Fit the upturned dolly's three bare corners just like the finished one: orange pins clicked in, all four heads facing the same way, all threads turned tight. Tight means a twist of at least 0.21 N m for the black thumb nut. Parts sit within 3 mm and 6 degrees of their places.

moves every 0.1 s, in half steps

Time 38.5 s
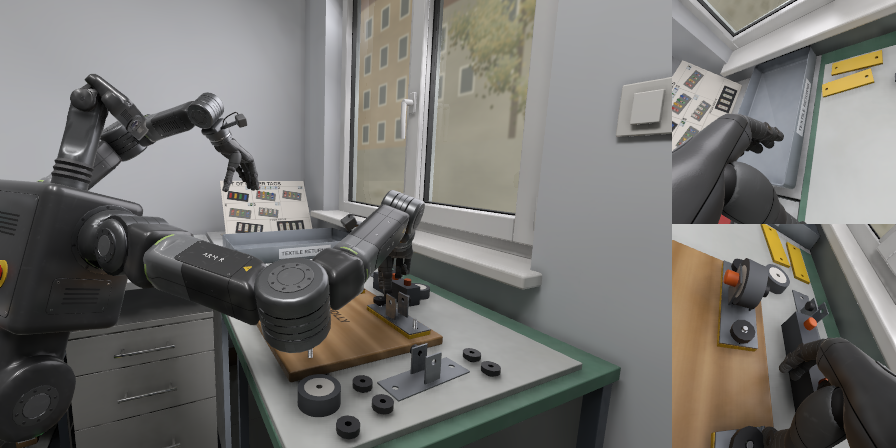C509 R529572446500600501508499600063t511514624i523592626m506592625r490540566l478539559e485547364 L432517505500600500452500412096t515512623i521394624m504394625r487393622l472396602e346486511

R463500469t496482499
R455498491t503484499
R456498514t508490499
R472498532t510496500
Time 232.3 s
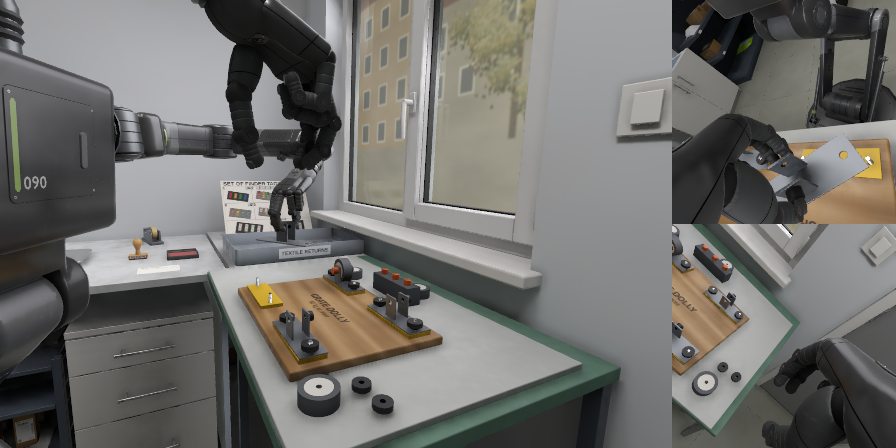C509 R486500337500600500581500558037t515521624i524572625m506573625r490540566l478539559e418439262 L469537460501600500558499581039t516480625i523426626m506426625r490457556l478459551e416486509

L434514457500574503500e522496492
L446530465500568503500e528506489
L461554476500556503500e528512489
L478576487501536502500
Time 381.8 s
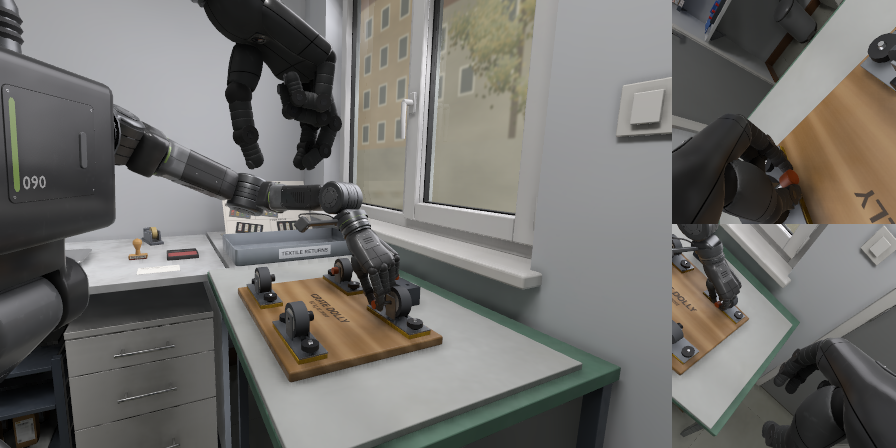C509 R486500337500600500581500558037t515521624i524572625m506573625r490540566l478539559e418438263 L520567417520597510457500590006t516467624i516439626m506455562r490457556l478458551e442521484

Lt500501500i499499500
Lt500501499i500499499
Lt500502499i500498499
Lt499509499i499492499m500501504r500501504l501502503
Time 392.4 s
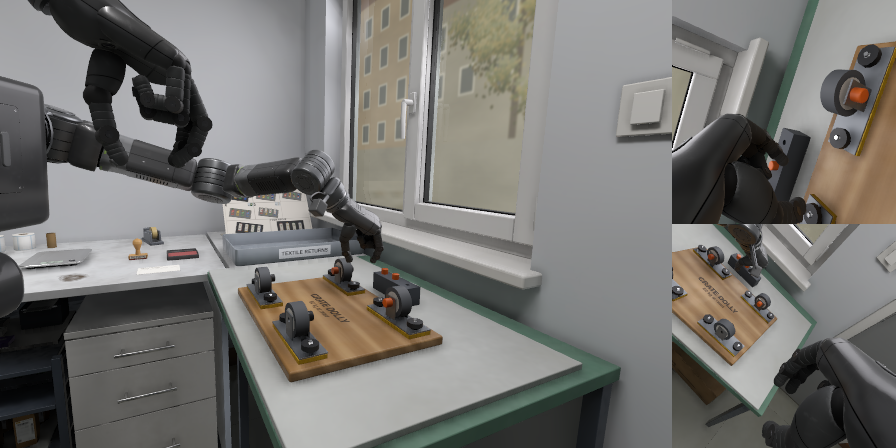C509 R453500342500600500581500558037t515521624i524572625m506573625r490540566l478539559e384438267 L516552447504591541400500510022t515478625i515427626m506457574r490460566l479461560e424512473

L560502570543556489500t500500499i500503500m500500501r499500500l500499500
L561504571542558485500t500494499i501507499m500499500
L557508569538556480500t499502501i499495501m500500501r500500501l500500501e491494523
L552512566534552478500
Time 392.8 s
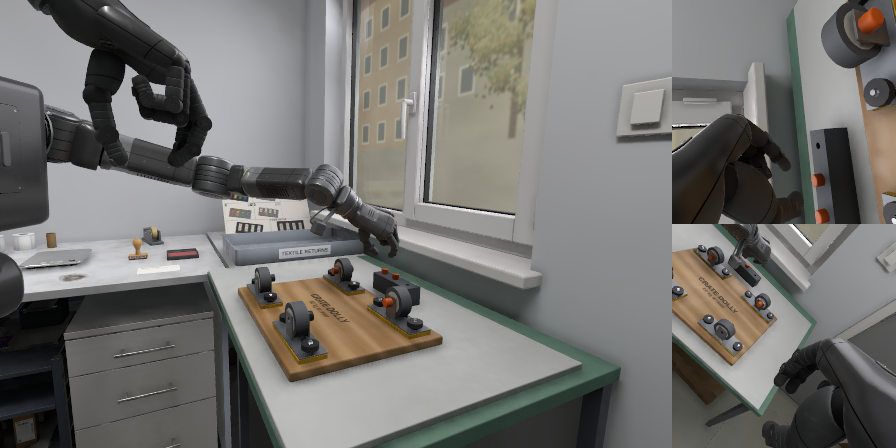C509 R453500342500600500581500558037t515521624i524572625m506573625r490540566l478539559e384438267 L530553462531575559412500548013t515473624i516435625m506456574r490460566l479460560e422510476

L541512554527542482500
L529510536519530486500
L513504518509516489500i500499500
L502502506
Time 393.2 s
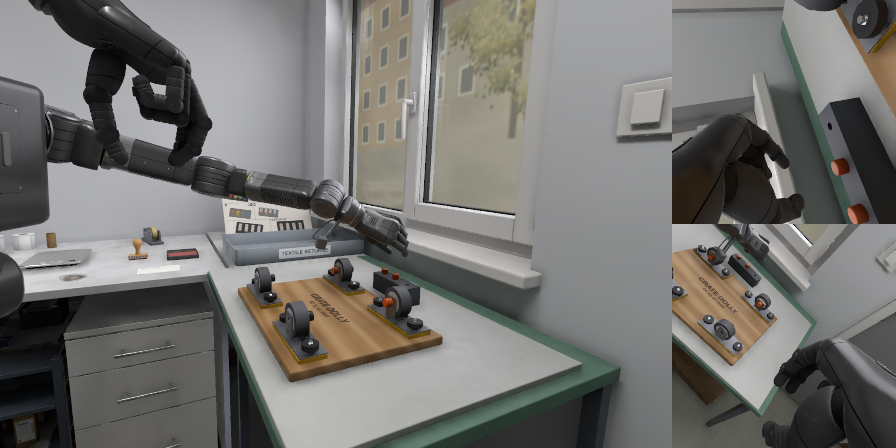C509 R453500342500600500581500558037t515521624i524572625m506573625r490540566l478539559e384438267 L538555470552561559425500566017t515476624i515431625m506457574r490460566l479461560e421511478

L498498501500502500500
hold
hold
hold
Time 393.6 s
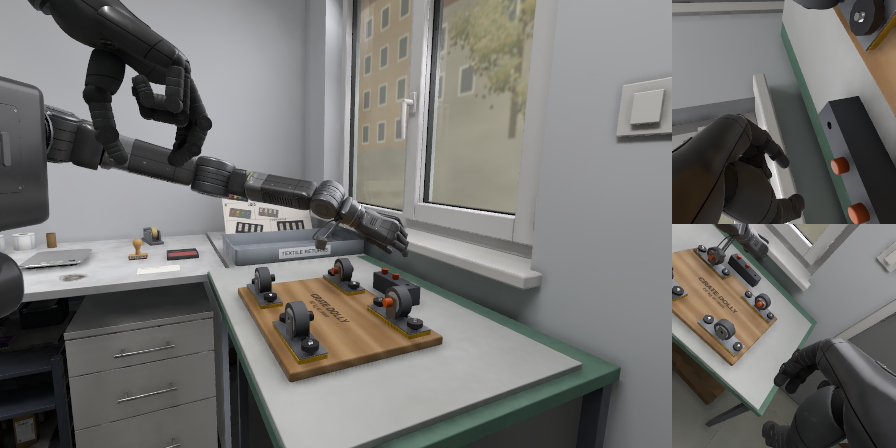C509 R453500342500600500581500558037t515521624i524572625m506573625r490540566l478539559e384438267 L538555471552561559425500567018t515476624i515430625m506457574r490460566l479461560e421510479

L499498498e503488500
Le507470502
Le508460503
L497496500e507460502
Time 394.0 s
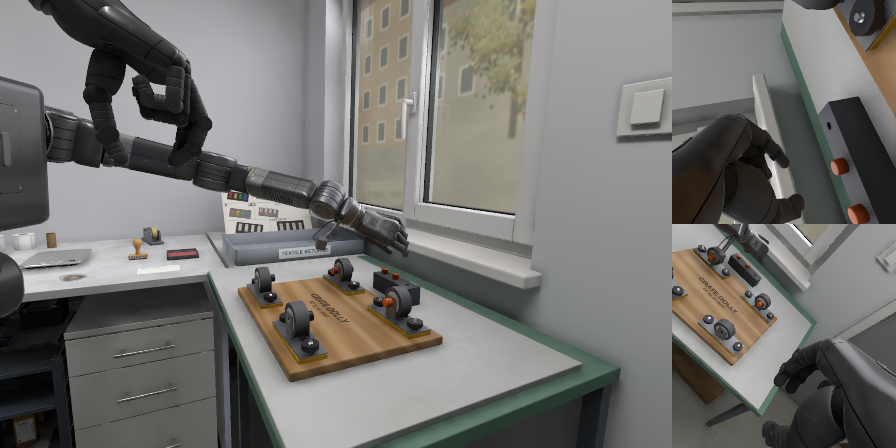C509 R453500342500600500581500558037t515521624i524572625m506573625r490540566l478539559e384438267 L538555470553561559425500567018t515476624i515430625m506457574r490460566l479461560e422506479

Le509462498
Le509462495
Le513466491
Le512466490
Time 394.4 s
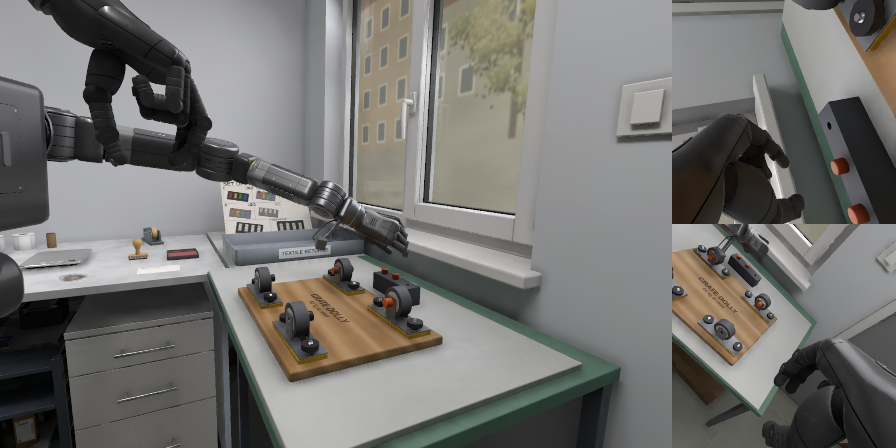C509 R453500342500600500581500558037t515521624i524572625m506573625r490540566l478539559e384438267 L538555470552561559425500567018t515476624i515430625m506457574r490460566l479461560e424498478

Le511464488
Le511464485
Le511466482
Le511472482
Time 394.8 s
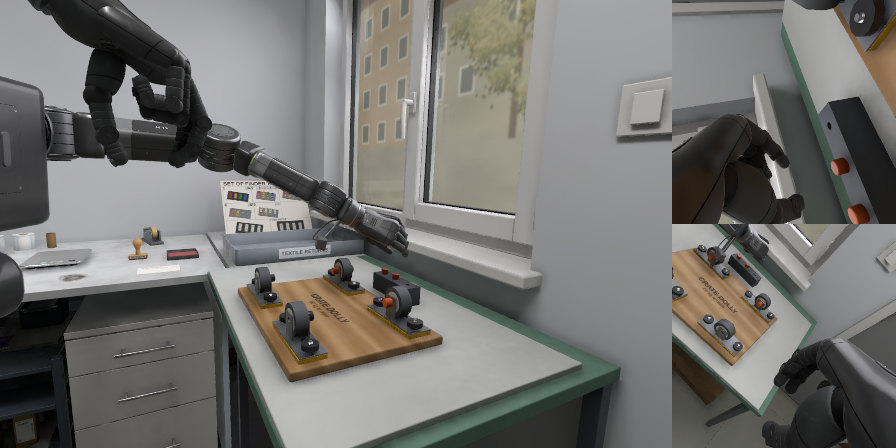C509 R453500342500600500581500558037t515521624i524572625m506573625r490540566l478539559e384438267 L538555470553561559425500567018t515476624i515430625m506457574r490460566l479461560e426491476

Le510472481
L497498500e508476482
Le507484486
hold
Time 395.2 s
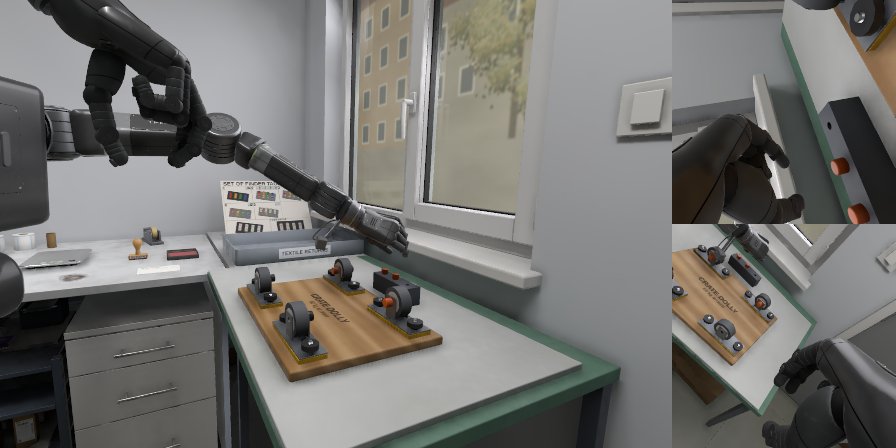C509 R453500342500600500581500558037t515521624i524572625m506573625r490540566l478539559e384438268 L538554470553561559425500567018t515476624i515430625m506457574r490460566l479461560e428486472

hold
L496520501
L496540501e498548504
L497554503e495564504
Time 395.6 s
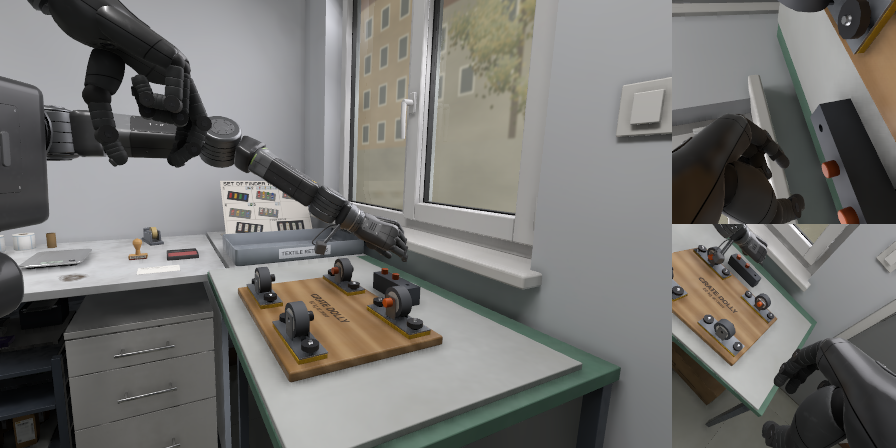C509 R452500342500600500581500558037t515521624i524572625m506573625r490540566l478539559e384438267 L537559470552562559425500567018t515476624i515430625m506457574r490460566l479461560e428490473

L500550503499500498500
L498548501
L499536498
L497520500
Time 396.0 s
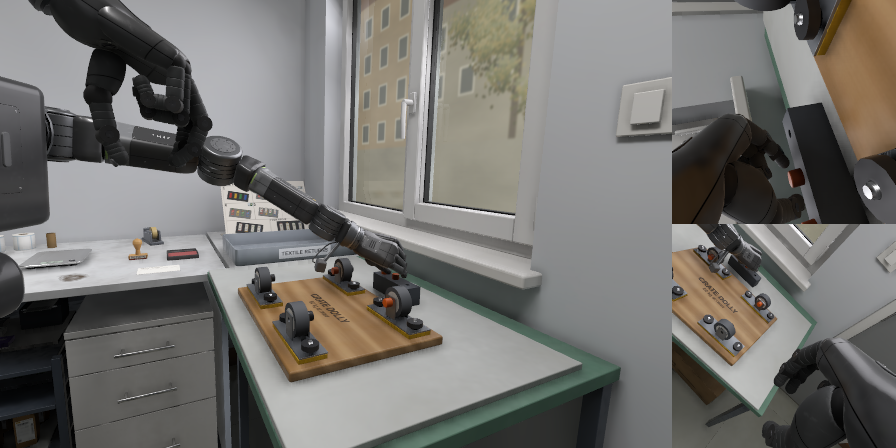C509 R453500342500600500581500558037t515521624i524572625m506573625r490540566l478539559e384438267 L538569471552562559425500567018t515476624i515430625m506457574r490460566l479461560e427501471

hold
hold
Lt501500500
hold
Le497510503
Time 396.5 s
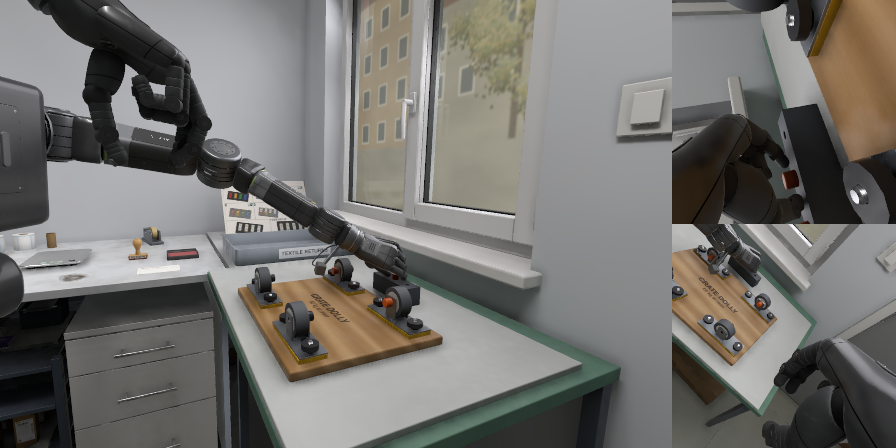C509 R453500342500600500581500558037t515521624i524572625m506573625r490540566l478539559e384438267 L538570471553562559425500567018t514476624i515430625m506457574r490460566l479461560e427501471

L499498498e492520507
Le491526508
Le491526508
Lt502500500e490526506
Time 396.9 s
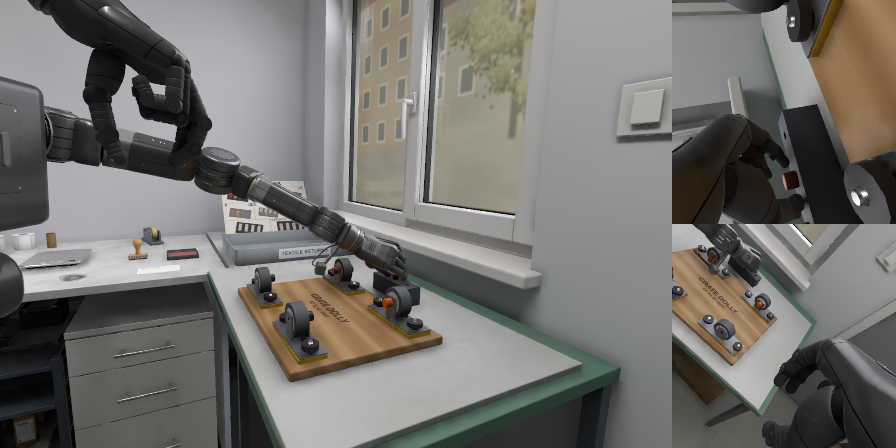C509 R453500342500600500581500558037t515521624i524572625m506573625r490540566l478539559e384438267 L538570470553562559425500567018t514476624i515430625m506457574r490460566l479461560e426506473

Le490528503
Le490528503
Le490528501
Le492528499
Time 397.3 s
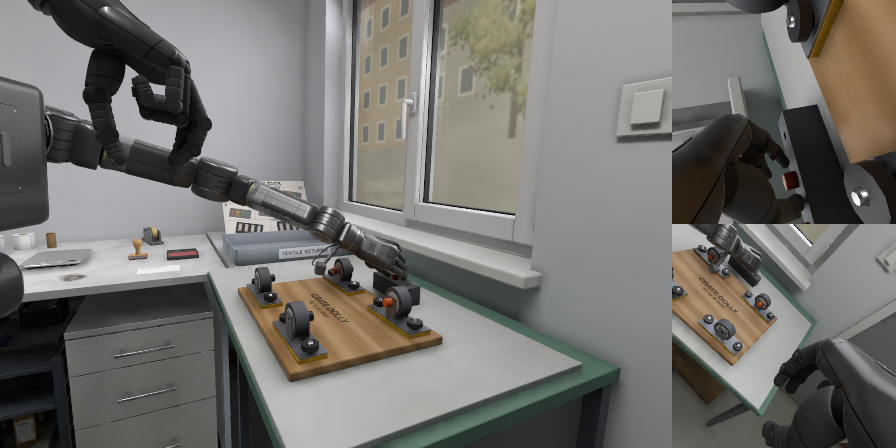C509 R453500342500600500581500558037t515521624i524572625m506573625r490540566l478539559e384438268 L538570470553562559425500567018t515476624i515430625m506457574r490460566l479461560e424511474

Le490530498
Le490532495
Lt502501500e492530494
Lt501496500i500503500e493526492
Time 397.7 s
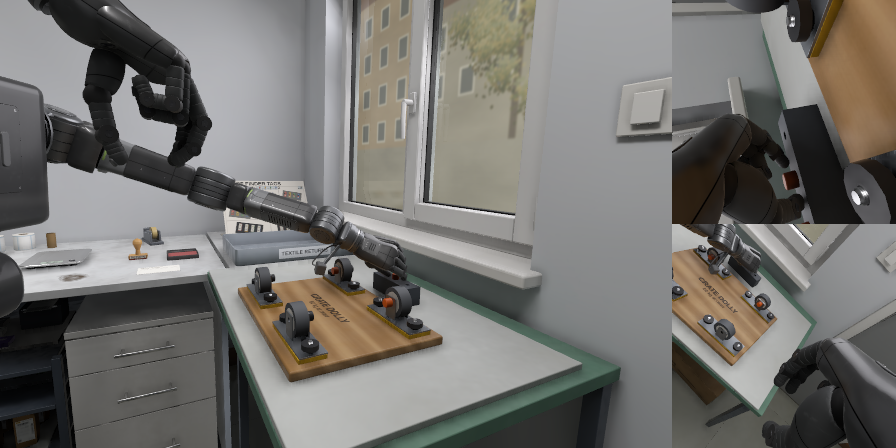C509 R453500342500600500581500558037t515521624i524572625m506573625r490540566l478539559e384438267 L538570470553562559425500567018t515476624i515430625m506457574r490460566l479461560e422517473

Li500504500
Li500504500
Lt500495500i500505500
Li500505500
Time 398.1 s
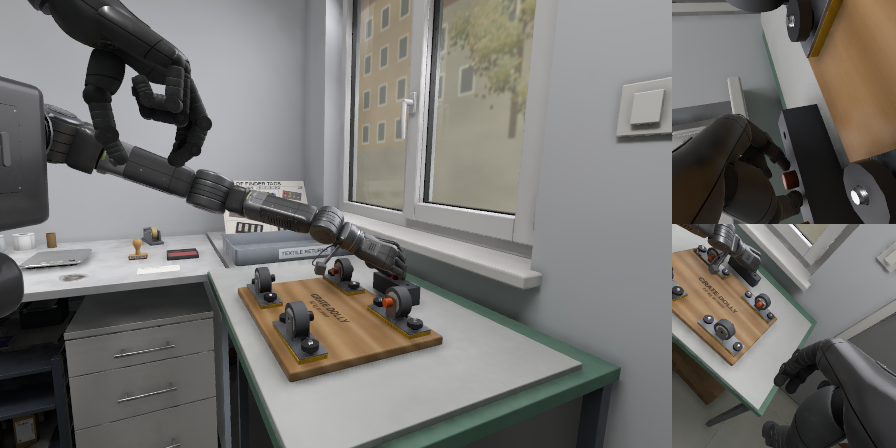C509 R453500342500600500581500558037t515521624i524572625m506573625r490540566l478539559e384438268 L538570470553562559425500567011t514471624i515435626m506457574r490460566l479461560e421519473

Lt500495500i500505500
Lt501496500i501506500
Lt501496500i501506500
Lt501500500i501507500
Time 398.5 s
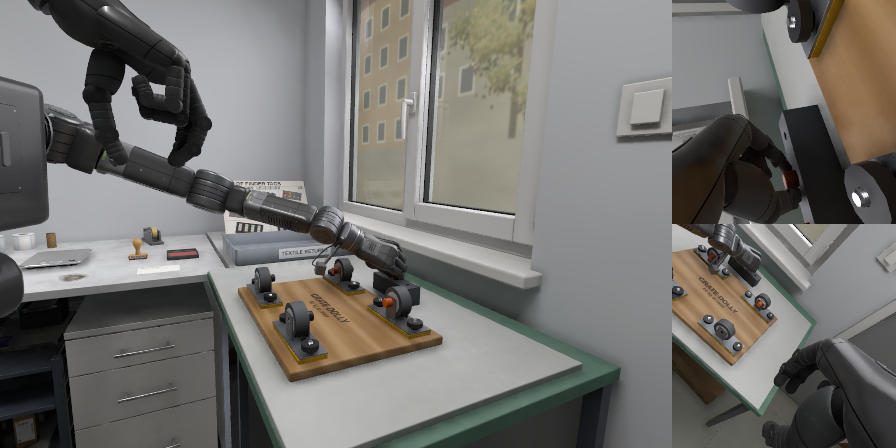C509 R453500342500600500581500558037t515521624i524572625m506573625r490540566l478539559e384438268 L538570470553562558426501567006t515468625i515438626m506457574r490460566l479461560e421519473

Lt501493498i501508497m500500499r500500499l500500499
Lt502483494i503517493m500500497r500500497l500500497
Lt503473490i505524489l501500497
Lm500500497r500500497
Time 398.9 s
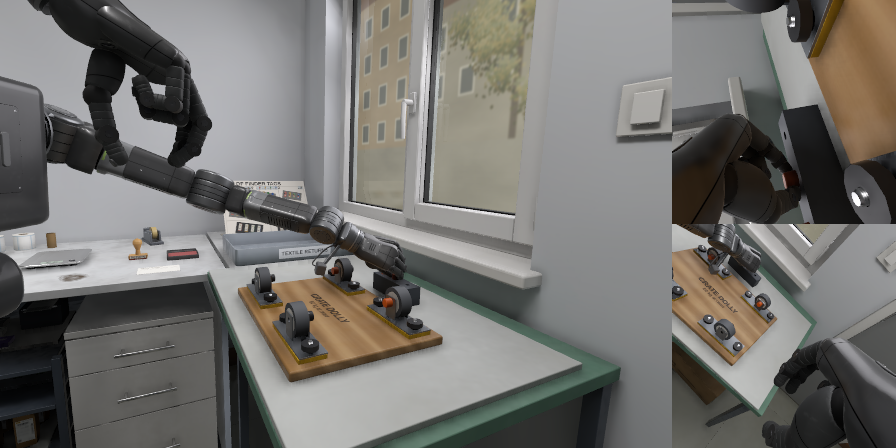C509 R453500342500600500581500558037t515521624i524572625m506573625r490540566l478539559e384438268 L538570470553562559425500567004t515467624i515441625m507457572r490460564l479461557e421519473

Lm500500497r500500497l501499497
Lt503478492i504521491m500500497r500500497
L498496501t502484495i503515495m500500497r500500497l500500498
Lt502481493i503518493m500500497r500500497l500500498
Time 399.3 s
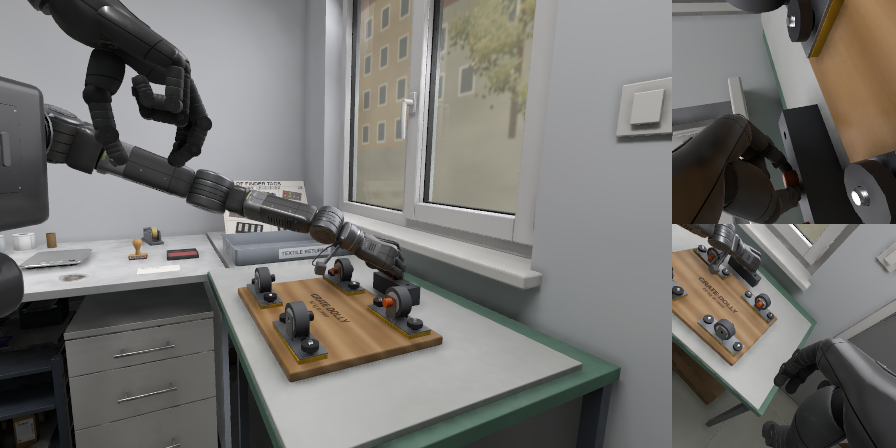C509 R453500342500600500581500558037t515521624i524572625m506573625r490540566l478539559e384438268 L538570470553562559425500567004t515467624i516440626m507456568r490460560l479460555e421519473

L498492501t502485495i503514495m500500497l500500498
L497484500t502488496i502511496m500500497r500499497l500499498
L497468500m500500497l500499498
L497452500i501512496m500500497
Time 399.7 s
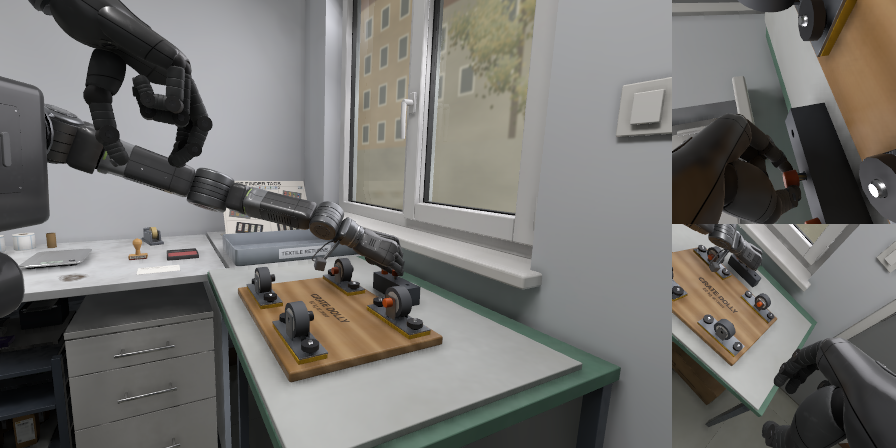C509 R453500342500600500581500558037t515521624i524572625m506573625r490540566l478539559e384438267 L538566471553562559425500567004t515467624i516440625m507456565r491459557l479459552e421518474

L497434500498502501500m500499498r499499499l500499499
L490432501497510503500
L472442501492526509500
L451458498487542516500r500498499e464476560
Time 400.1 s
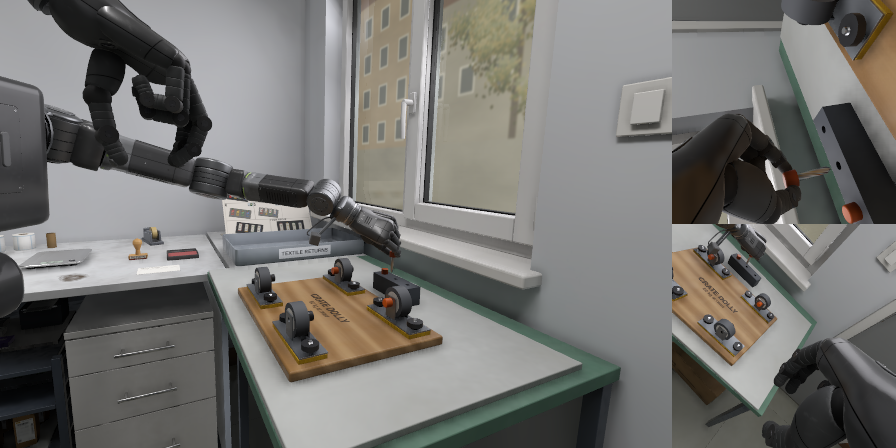C509 R453500342500600500581500558037t515521624i524572625m506573625r490540566l478539559e384438267 L534554470556566550434499575005t515467624i515440625m507455563r490458557l478458551e418511482

L437466494486552520500t501485496i502515495e456496553
L430474492486558520500t502482494i503518493e463502543
L423472490487564525500t502480493i504521492e471496530
L417470487488568529500t502477491i504523490e487488516
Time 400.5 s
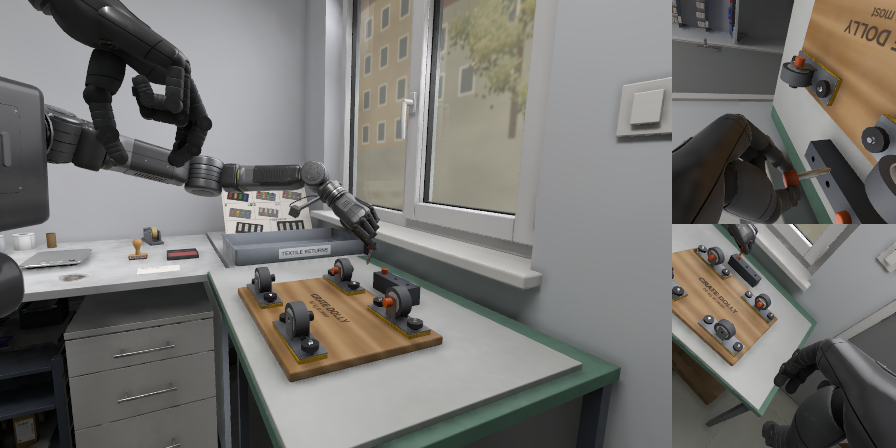C509 R452500342500600500581500558037t515521624i524572625m506573625r490540566l478539559e384438267 L519549468559579519471499596004t515467624i517440626m507455563r490457556l478458551e411510492

L413468485492570531500t503475490i504525489e505480503
L415470484495572531500i501525489e518474490
L413470482499572533500t508477491i497524489
L415472481505572533500t511476491
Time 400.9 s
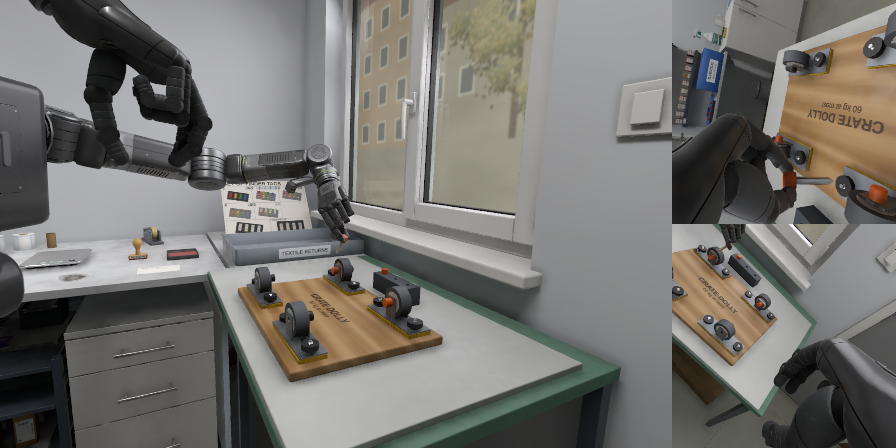C509 R453500342500600500581500558037t515521624i524572625m506573625r490540566l478539559e384438268 L501543463543590491521500598003t511466624i517441625m507455563r490457556l478458551e413505491

L414474479509572532500e538460470
L414478479513572531500
L412482478518570530500
L413486475521570527500
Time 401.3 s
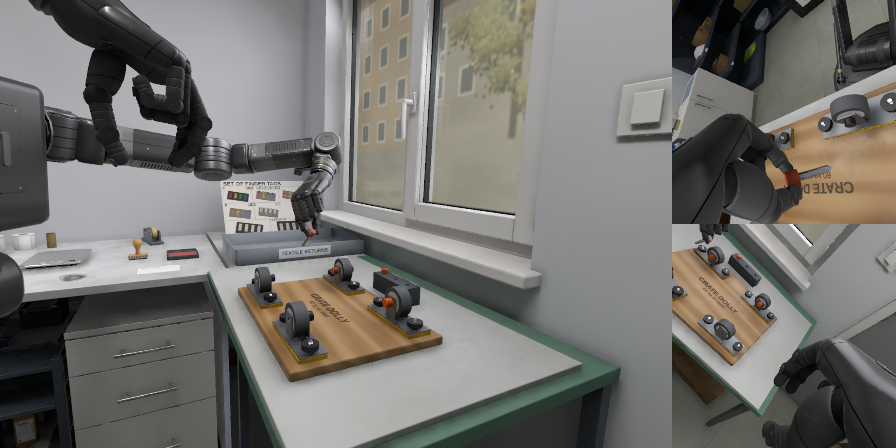C509 R453500342500600500581500558037t515521624i524572625m506573625r490540566l478539559e384438268 L483540459517597485566500575004t517467624i517441625m507455563r490457556l478458551e418499486

L411490474525570523500e512478492
L411492471528572521500e504450502
L409496471530572519500e501434504
L409498471530570516500e501436502
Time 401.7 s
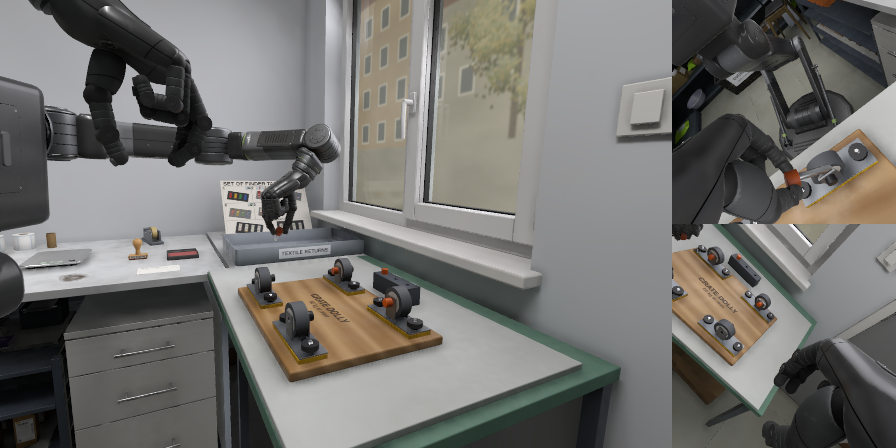C509 R453500342500600500581500558037t515521624i524572625m506573625r490540566l478539559e384438268 L464539454501600501594499533004t517467624i517441625m507455563r490457556l478458551e419491487

L407500472530570511500e498446501
L406500470532570507500e499454498
L406502470533570501500e501448492
L407508469531570497500e507436478
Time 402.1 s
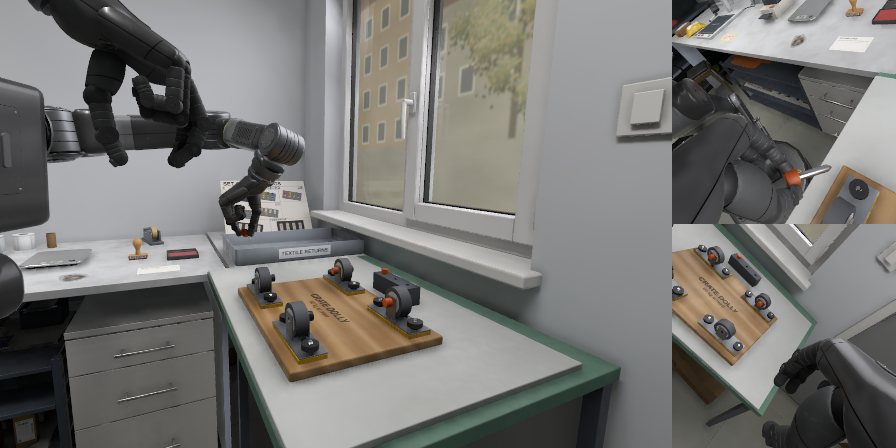C509 R453500342500600500581500558037t515521624i524572625m506573625r490540566l478539559e384438267 L445539449505597522599499484004t517467624i517441625m507455563r490457556l478458551e419480487

Re500494503 L421522473529564494500e516432460
L438544477528560492500t502474489i503524489e525450449
L466564485526560488500e535488443
L488578489524564485500e540520439
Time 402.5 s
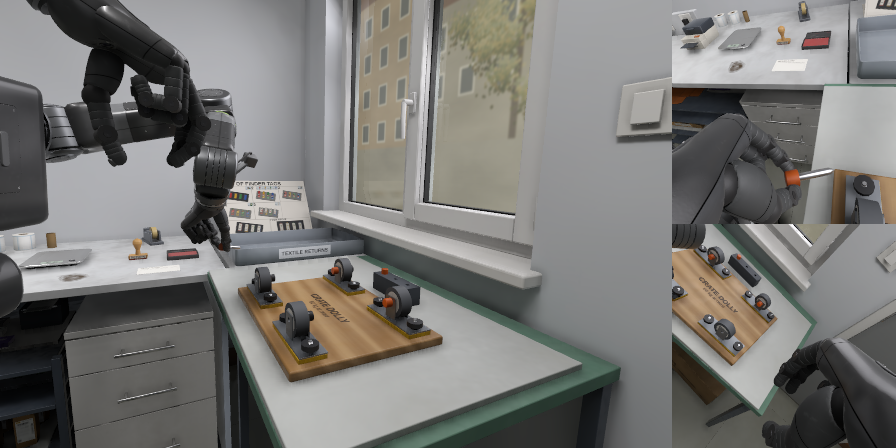C509 R452500342500600500581500558037t515521624i524572625m506573625r490540566l478539559e384438268 L435549446525590535581500442004t515466624i519440626m507455563r490457556l478458551e423470477

L503588495521568482500e540538439
L510584499520566480500t505476490
L510570499516554481500
L507552499510540484500e516542473
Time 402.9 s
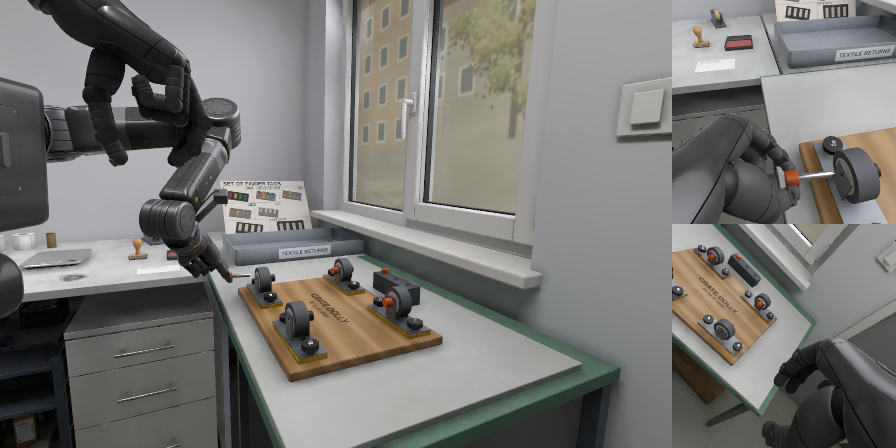C509 R453500342500600500581500558037t515521624i524572625m506573625r490540566l478539559e384438268 L439566445551581530550500413003t515466624i519440626m507455563r490457556l478458551e430479465

L504528502504524489500t506475490i501525489e505530493
L501508502e500514503
Lt506481493i500520492
Lt505488496i499512495m500499499
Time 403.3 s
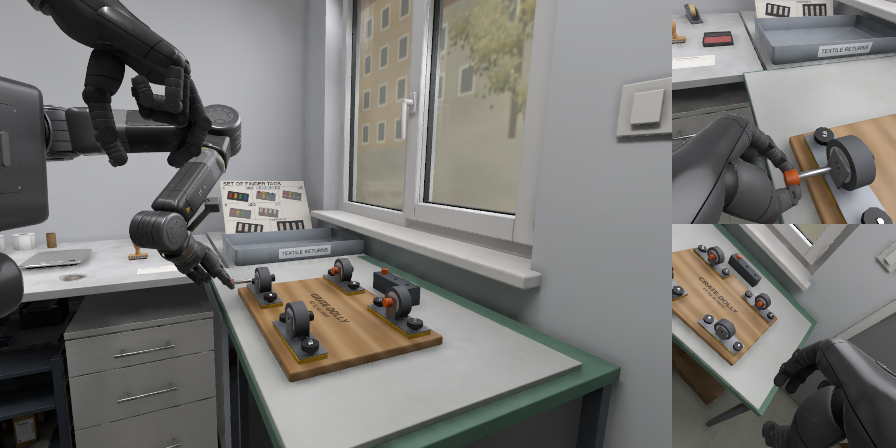C509 R452500342500600500581500558037t515521624i524572625m506573625r490540566l478539559e384438268 L439568445556579527544500410004t517466624i515440626m507455563r490457556l478458551e431483464

Lt505488496i501512496
L501498502500488503500t502485495i503515495
L504498502497476505500t500485495
L508500503497478505500t499485495
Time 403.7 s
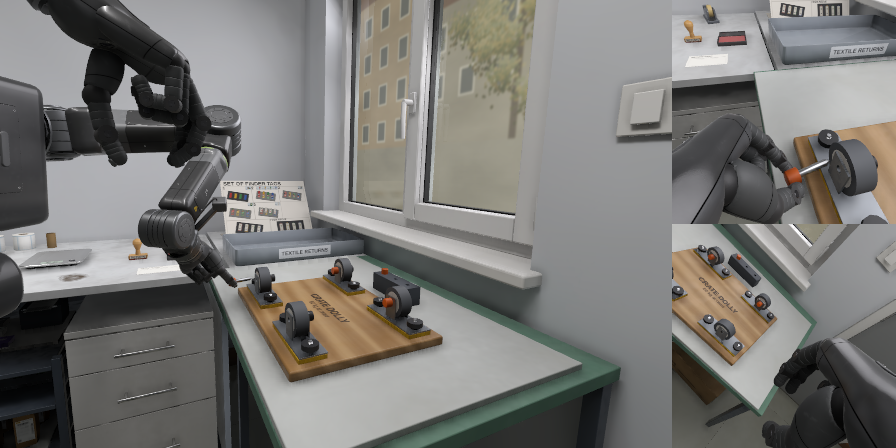C509 R452500342500600500581500558037t515521624i524572625m506573625r490540566l478539559e384438268 L440568445551580531553500415005t519466624i516439626m507454562r490457556l478458551e431483465

L508500506i502517494
L509498508
L511498506
L511498506
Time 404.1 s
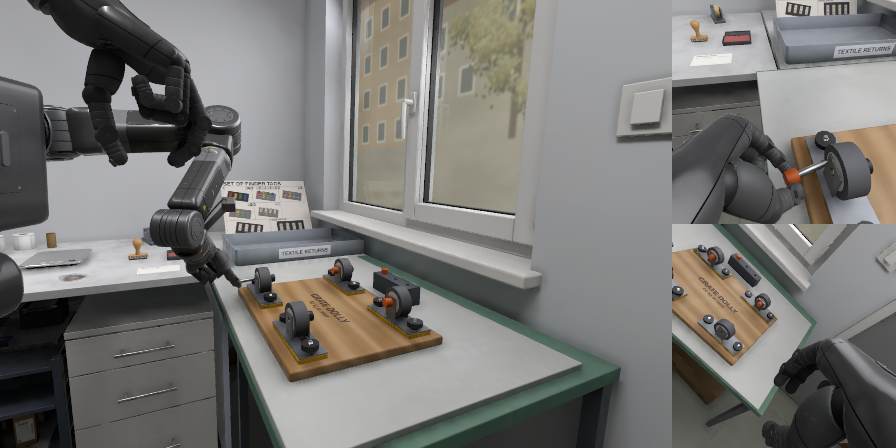C509 R452500342500600500581500558037t515521624i524572625m506573625r490540566l478539559e384438268 L442568446549581532554500416004t518466624i515439626m507454562r490457556l478458551e430483466

L512498508t499484495i503518494m500501501
L513498510492500494500t500480493i504522492
L512498511482500489500t501477491i505525489
L508498512474500485500t504473489i506529487
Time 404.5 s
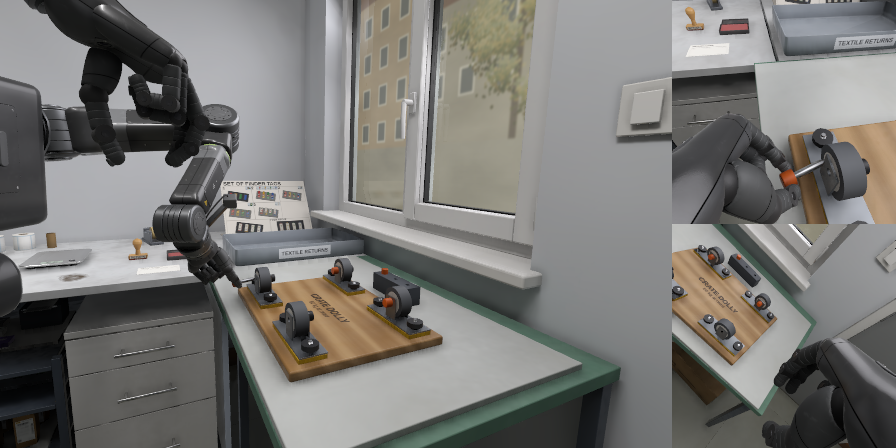C509 R452500342500600500581500558037t515521624i524572625m506573625r490540566l478539559e384438268 L443568447552581526554491417004t515466624i515439626m507455563r490457556l478458551e429482470

L509498513474500485500t505471487i507532484
L512498508502500499500t505468485i507534482
L517500501538500517500t506468485
L521500497552502524500
